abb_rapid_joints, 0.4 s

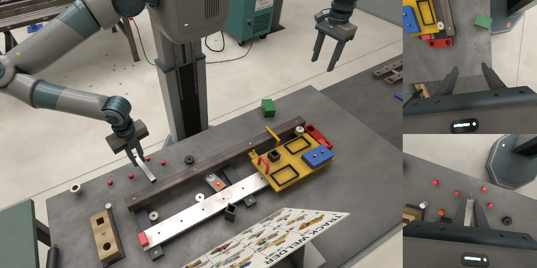R joints -2 75 -30 134 -123 78 -137, 324 -413 76, 0 1 -100, -14 99 1, 20. L joints 88 73 -93 134 86 -87 149, 423 360 258, 0 0 -100, -100 3 0, 69. Torso joints 830. Base. Camera 926 -448 835, -58 30 -76, 51 86 -5
T_ROB_R: MoveAbsJ [-2.2,75.3,-29.8,133.7,-123.3,78.3,-137.1], vmax, fine, tool0;
T_ROB_R: g_MoveTo 19.5;
T_ROB_L: MoveAbsJ [88.0,72.5,-92.9,133.6,86.0,-87.1,149.2], vmax, fine, tool0;
T_ROB_L: g_MoveTo 68.6;
Set_torso [829.9];
Set_base [0.0,0.0,0.0];

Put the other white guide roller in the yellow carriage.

T_ROB_R: MoveAbsJ [-6.0,87.2,-25.9,133.4,-115.1,69.2,-125.6], vmax, fine, tool0;
T_ROB_R: g_MoveTo 0.0;
Set_base [0.1,0.1,0.0];
